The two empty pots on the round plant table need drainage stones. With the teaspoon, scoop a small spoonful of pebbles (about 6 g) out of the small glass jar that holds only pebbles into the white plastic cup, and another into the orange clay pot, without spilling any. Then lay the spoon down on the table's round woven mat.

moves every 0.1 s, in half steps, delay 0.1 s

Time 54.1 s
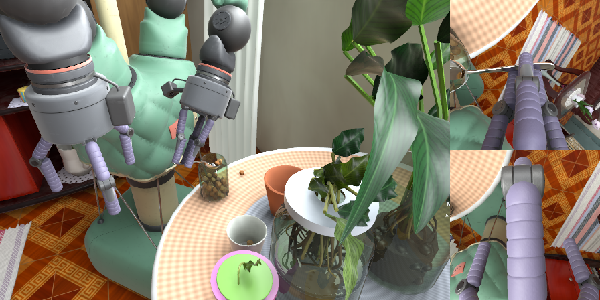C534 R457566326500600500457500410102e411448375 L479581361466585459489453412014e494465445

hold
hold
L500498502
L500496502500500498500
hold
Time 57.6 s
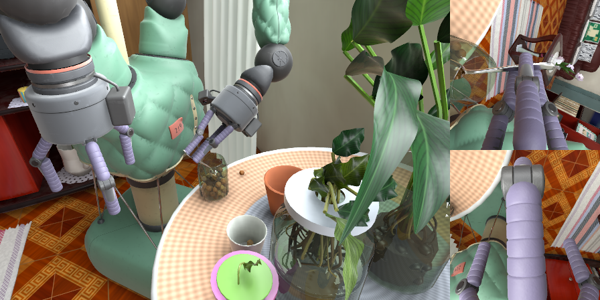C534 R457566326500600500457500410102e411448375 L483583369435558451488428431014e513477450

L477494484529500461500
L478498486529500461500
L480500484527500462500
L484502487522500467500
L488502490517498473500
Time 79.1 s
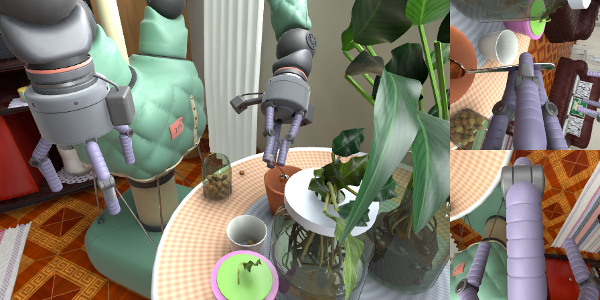C534 R457565326500600500457500410102e411448375 L519574352473549417514417446014e515479458

L520490526466500528500
L515486519476500520500
L506480511
L499470504498500502500
L494458499507502493500
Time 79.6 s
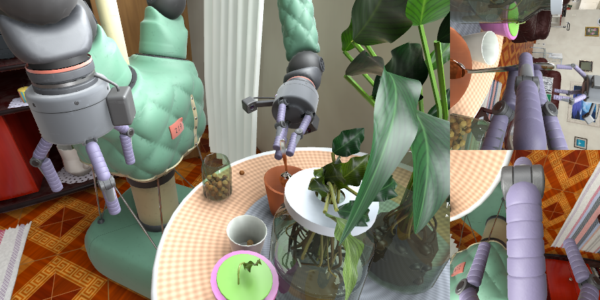C534 R457566326500600500457500410102e411448375 L523572357467525409530411465014e523487461

L492450499517506485500
L493452503524512480500
L496464509529518477500
L501480518533522475500
L504494525533524474500
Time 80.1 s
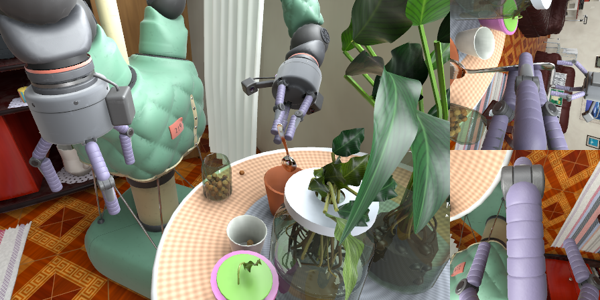C534 R457565326500600500457500410102e411448375 L522564357464541416516414451014e517475464

L507502530533524474500
L506510532533524474500
L508514536533526474500
L507516538532526471500
L509518542532526471500
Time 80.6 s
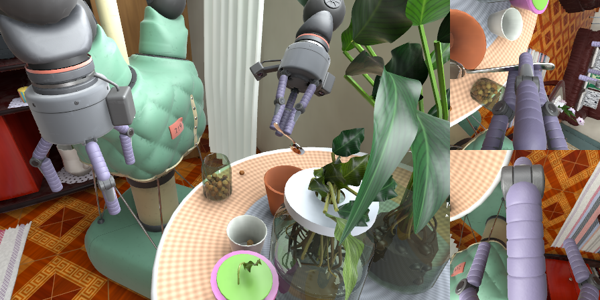C534 R457566326500600500457500410102e411448375 L523565362461564434493426433014e515471463

L508522544532526471500
L510528547532524471500
L511532549532524471500
L511538551532524469500
L513544553532524469500
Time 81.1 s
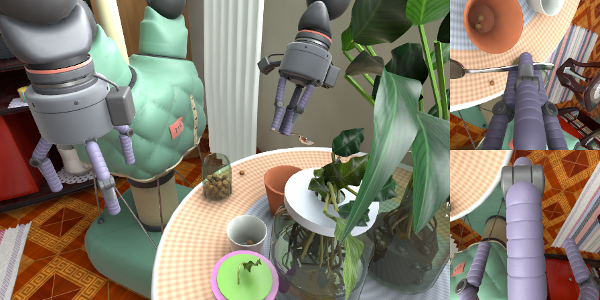C534 R457566326500600500457500410102e411448375 L525571371466584457467447422014e513469461

L515552553532522467500
L516562558530522467500
L518574558530522467500
L520592560528522467500
L520604558526520468500
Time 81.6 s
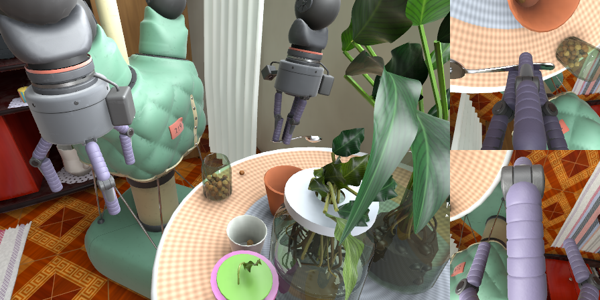C534 R457565326500600500457500410102e411448375 L528583382482597482445475420014e512470457

L519606552521516471500
L516594544517512475500
L510574532513510482500
L506554521508506487500
L504536513
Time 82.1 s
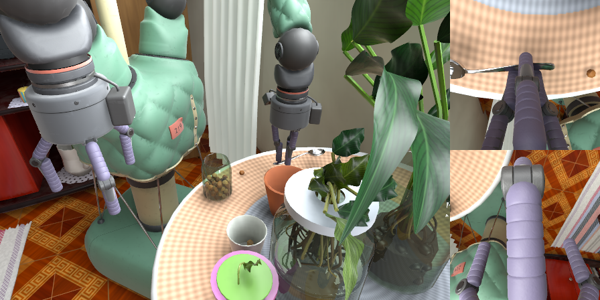C534 R457566326500600500457500410102e411448375 L533604392501600500433500426014e514480450

L501526508
L499516504
L498510502
L498504502
hold
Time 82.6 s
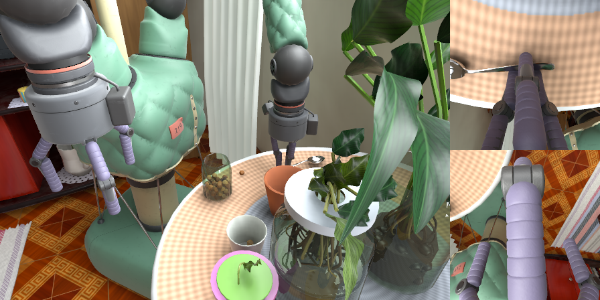C534 R457565326500600500457500410102e411448375 L533610393503600501433502426014e514483449

hold
hold
L500498502500500500523
hold
hold
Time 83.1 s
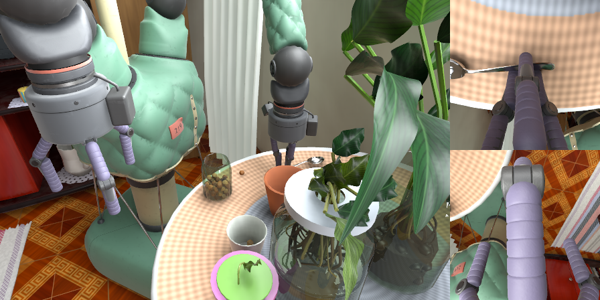C534 R457565326500600500457500410102e411448375 L533610393503600501433502426014e514483448

hold
hold
hold
hold
hold
